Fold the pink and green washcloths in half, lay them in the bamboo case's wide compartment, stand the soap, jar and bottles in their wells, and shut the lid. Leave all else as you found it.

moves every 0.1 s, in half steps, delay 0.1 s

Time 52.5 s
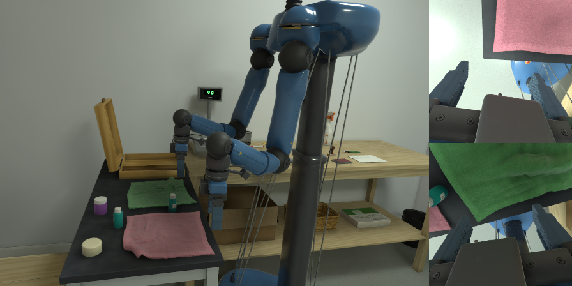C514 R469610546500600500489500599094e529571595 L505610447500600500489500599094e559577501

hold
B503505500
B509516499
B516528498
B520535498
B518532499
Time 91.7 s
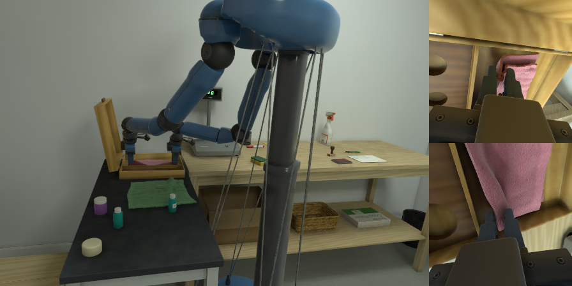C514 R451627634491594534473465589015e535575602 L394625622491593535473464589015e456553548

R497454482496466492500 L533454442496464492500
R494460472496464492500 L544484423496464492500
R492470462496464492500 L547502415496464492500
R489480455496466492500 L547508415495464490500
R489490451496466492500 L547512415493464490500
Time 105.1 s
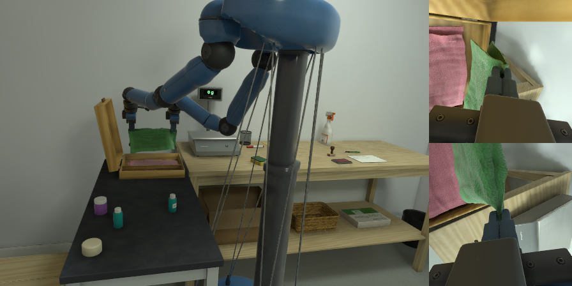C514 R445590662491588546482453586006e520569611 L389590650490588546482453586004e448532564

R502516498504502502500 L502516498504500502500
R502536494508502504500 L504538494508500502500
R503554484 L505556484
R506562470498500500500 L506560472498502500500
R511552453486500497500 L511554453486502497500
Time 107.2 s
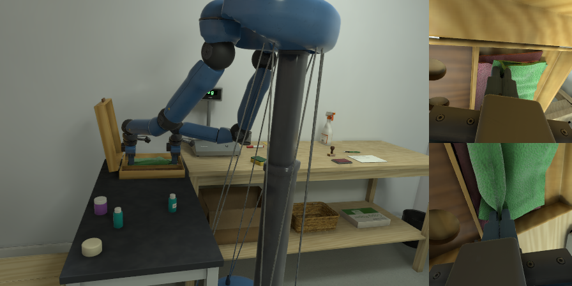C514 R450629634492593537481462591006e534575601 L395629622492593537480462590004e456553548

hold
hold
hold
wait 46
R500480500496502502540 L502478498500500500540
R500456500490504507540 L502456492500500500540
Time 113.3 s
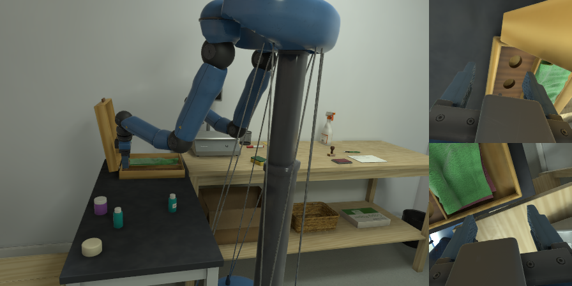C514 R456604663476597503495495600078e531573616 L399615582494596529481471594074e471570524

R505492522494502502500 L512502393492500496500
R500496506 L510502393492500496500
L510502395494500498500
L510502395494500498500
L510500395492500498500
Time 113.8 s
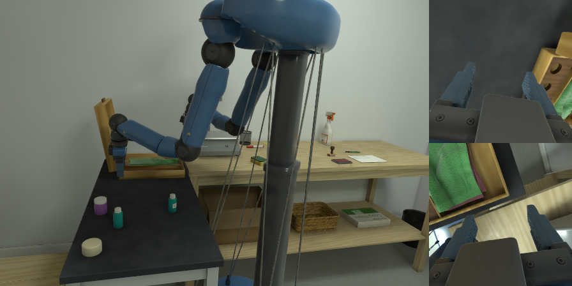C514 R458602670474596499497500600078e530571621 L402615553495597523480476595074e479575513

L512500395492500498500
L512502395492500498500
L510502395492500498500
L512502395492500498500
L510500395494500498500
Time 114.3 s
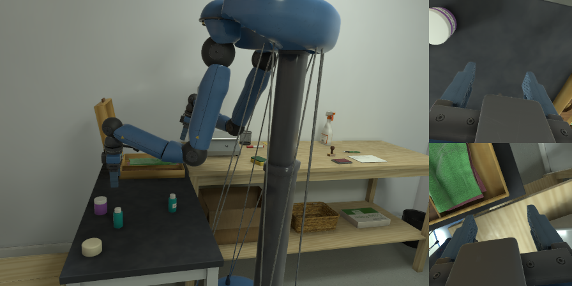C514 R458602670474596499497500600078e530571621 L406616524497598517480483596074e485576507

L510500395494500498500
L510500395492500498500
L512502395492500498500
L510502395492500498500
L510500395492500498500
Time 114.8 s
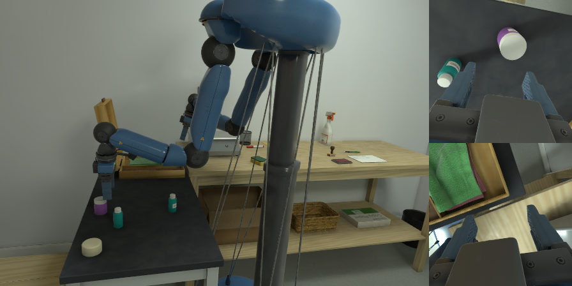C514 R458602670474596499497500600078e530571621 L409616495498599512479488597074e486576502

L510500395492500498500
L510500395492500498500
L510500395492500498500
L510500393494500498500
L510504395494500498500
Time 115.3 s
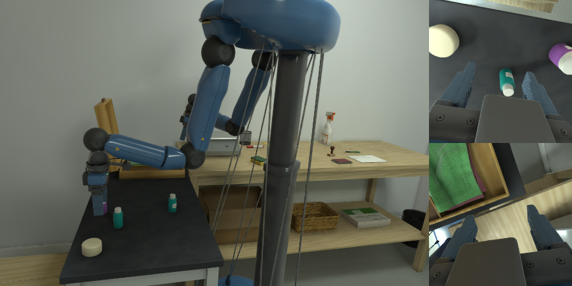C514 R458602670474596499497500600078e530571621 L412616466499600505479495598074e483575496

L508518401492500498500
L507534413492500500500
L507542446
L503542478
L500526494
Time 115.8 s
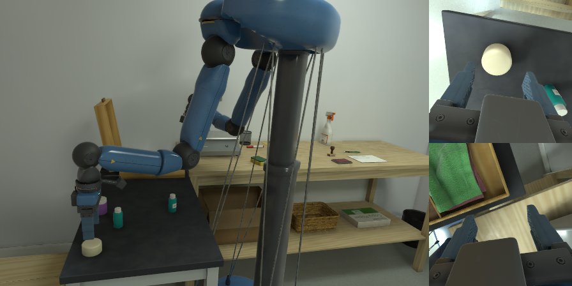C514 R458602669474596499497500600078e530571621 L414622442500600501479499598074e479573488

hold
hold
L500500502
hold
hold
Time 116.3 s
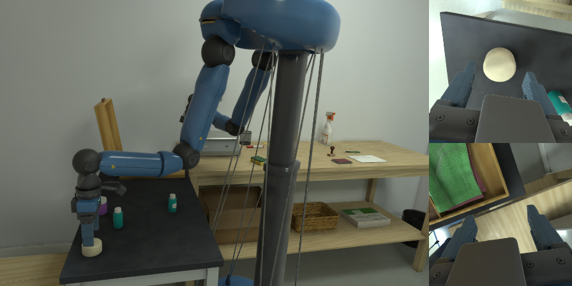C514 R458602670474596499497500600078e530571621 L414626441500600500479500598074e479573488

R497502480504498496462 L500476502500500500460
R492506458506496494500 L499454510500500500460
R486508437509494489500 L498446536504500500460
R481508419513492485500 L498448568508500500500
R481510407513490483500 L497466590508500502467
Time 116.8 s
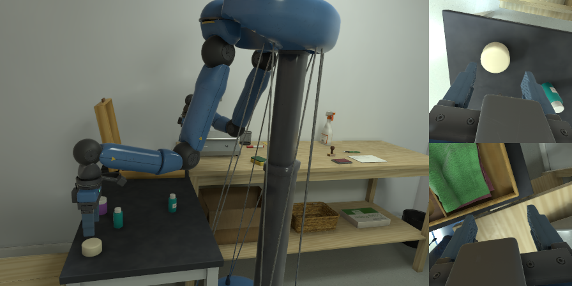C514 R456603661479598503494496600078e530572616 L414618445500600501479499598063e479574489

R481514407511490485500 L498486604508500502500
R485524413513490485500 L496496610508500502500
R491532420513490485500 L496498610510500501500
R499536442509492487500 L498498610510500501500
R502534464506494492500 L498498610508500502500
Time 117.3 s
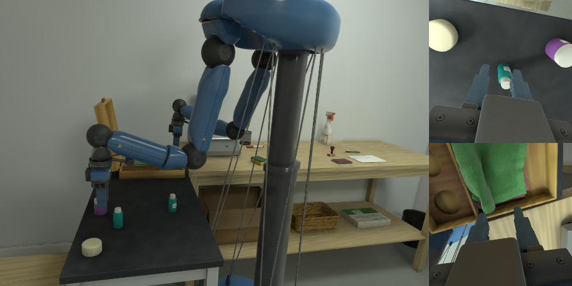C514 R451609636493599515483484597040e529574606 L413613473498600508479492597034e485576498

R503520484 L496498610510500501500
L496498610510500501500
L496496610508500502500
R500500500500500500500 L496498612510500501500
L496498610510500501500
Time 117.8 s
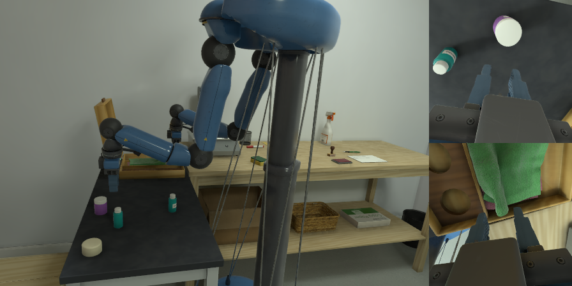C514 R452614632496598517480482596040e530574604 L412612503497599515479485597030e490577504

L496498610510500501500
L496498610510500501500
L496498610508500502500
L494496611508500504500
L494496611510500503500
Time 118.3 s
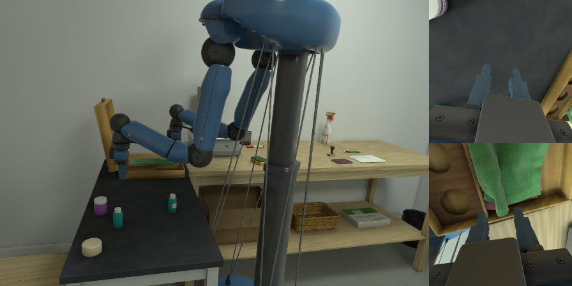C514 R452614631496598517480482596040e530574604 L411611534496597523480477595030e489577507

L496498610510500501500
L496498610510500501500
L494498611510500501500
L492500611508500502500
L490502611508500502500
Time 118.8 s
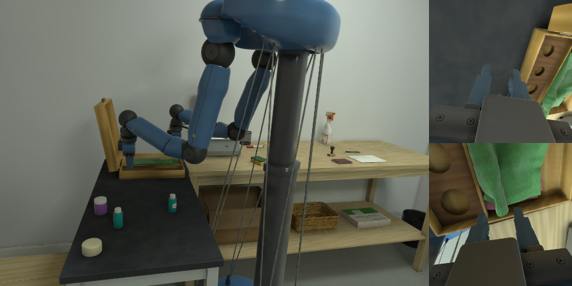C514 R452614632496598517480482596040e530574604 L410610564494595530480469593030e484576514

L486504609508500502500
L482506609508500502500
L480508607506500502500
L478512607506500502500
L474516606506500502500
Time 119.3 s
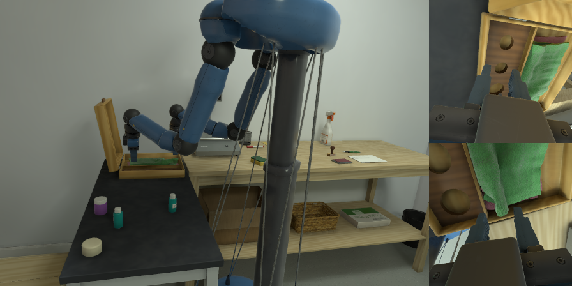C514 R452614632496598517480482596040e530574604 L406612594493593536481464591030e474571526

L472520604506500502500
L473528596506500502500
L480548571508500502500
L487562545508500504500
L493556520
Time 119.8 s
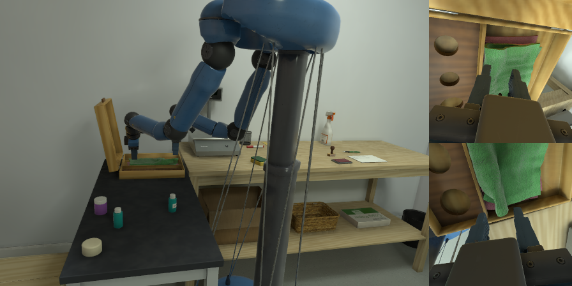C514 R452614632496598517480482596040e530574604 L400620620492591541481459589030e463561541

L496538508
L495518518
L494504532
L494492538
L494482532
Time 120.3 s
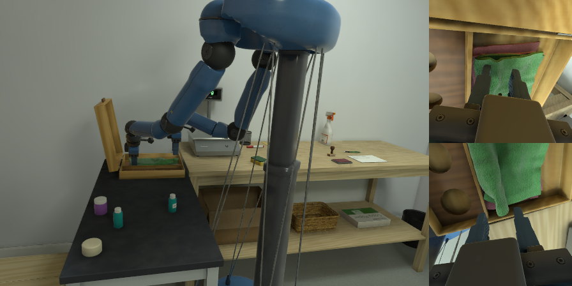C514 R452614631496598517480482596040e530574604 L398629626491590543482457588030e458555547

L497470510496500498500
L503464484494498498500
L506472468492498498500
L510484461492500498500
L505492476
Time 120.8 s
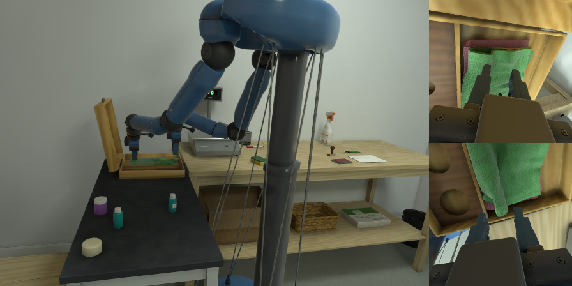C514 R452614632496598517480482596040e530574604 L398622627492592539481461590030e459554548

hold
L500502500
hold
L502500498500500500488
R502500498506500502500 L502504494
